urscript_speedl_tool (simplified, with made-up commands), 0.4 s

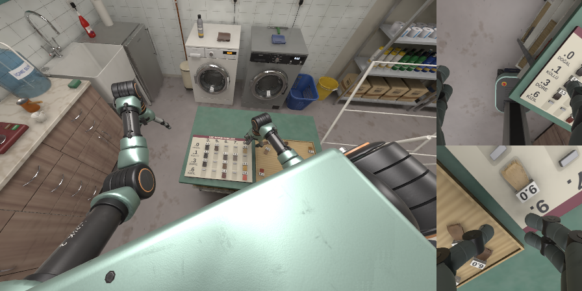R 212 758 453, 6 99 12, -75 -3 66, 34, tips 0 -26 145, 12 25 147, -12 25 147. L -313 578 407, 0 100 0, 91 0 41, 126, tips 0 75 145, 12 -74 147, -12 -74 147. Base. Head -24 60. Camera 829, 0 87 50, 100 0 0

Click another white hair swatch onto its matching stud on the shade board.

right: speedl(in_tool([-0.130, -0.176, 0.035, 0.01, -0.14, 0.25]), a=5)
right: rq_move(186)
right: set_thumb([0.000, 0.000, 0.000])
right: set_index([0.000, 0.000, 0.000])
right: set_middle([0.000, 0.000, 0.000])
left: speedl(in_tool([0.000, 0.001, 0.000, 0.00, 0.00, 0.00]), a=5)
left: rq_move(0)
left: set_thumb([0.000, 0.000, 0.000])
left: set_index([0.000, 0.000, 0.000])
left: set_middle([0.000, 0.000, 0.000])
set_base([0.000, 0.000, 0.000])
set_head([0.00, 0.00])
